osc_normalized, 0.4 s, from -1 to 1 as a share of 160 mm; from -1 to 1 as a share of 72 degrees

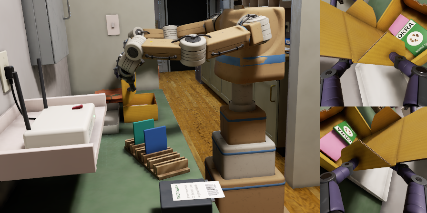R 558 -101 180, 16 86 -49, 59 32 74, 56, tips 0 -37 147, 0 36 146. L 558 106 180, 16 -86 -49, -59 32 -74, 57, tips 0 38 147, 0 -36 147. Base. Camera 493 1617 484, -5 -96 -27, -100 7 -6

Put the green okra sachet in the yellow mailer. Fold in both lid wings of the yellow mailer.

[-0.034, 0.010, -0.003, -0.010, -0.042, 0.029, 0.11, 0.000, 0.005, -0.007, 0.000, 0.000, 0.000, -0.035, -0.007, -0.005, 0.007, -0.040, -0.029, 0.13, 0.000, -0.012, -0.002, 0.000, 0.000, 0.000, 0.000, 0.000, 0.000]
